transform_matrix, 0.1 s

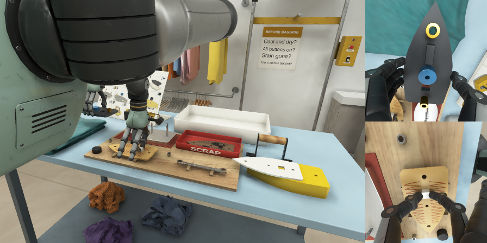R 460 -49 48, -1 0 -100, -100 2 1, 10, tips 0 -15 144, 23 101 131, 0 12 146, -23 99 132. L 606 252 115, -4 -2 -100, 100 -1 -4, 89, tips 0 56 145, 23 -46 146, 0 -50 146, -23 -52 147. Base. Camera -168 -405 417, 89 28 -35, 31 -95 3
right matrix: -0.017 -1.000 -0.009 0.460 -1.000 0.017 0.000 -0.049 0.000 0.009 -1.000 0.048; gripper: 0.010; thumb: 0.000 -0.015 0.144; index: 0.023 0.101 0.131; middle: 0.000 0.012 0.146; ring: -0.023 0.099 0.132
left matrix: 0.011 0.999 -0.037 0.606 1.000 -0.011 -0.020 0.252 -0.020 -0.037 -0.999 0.115; gripper: 0.089; thumb: 0.000 0.056 0.145; index: 0.023 -0.046 0.146; middle: 0.000 -0.050 0.146; ring: -0.023 -0.052 0.147
base: 0.000 0.000 0.000

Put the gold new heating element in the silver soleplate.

right matrix: -0.018 -1.000 -0.008 0.460 -1.000 0.018 0.001 -0.049 0.000 0.008 -1.000 0.059; gripper: 0.000; thumb: 0.000 0.013 0.128; index: 0.023 0.095 0.136; middle: 0.000 -0.031 0.115; ring: -0.023 0.093 0.137
left matrix: 0.011 0.999 -0.035 0.605 1.000 -0.011 -0.020 0.252 -0.020 -0.035 -0.999 0.119; gripper: 0.074; thumb: 0.000 0.015 0.140; index: 0.023 -0.025 0.144; middle: 0.000 -0.030 0.145; ring: -0.023 -0.033 0.146
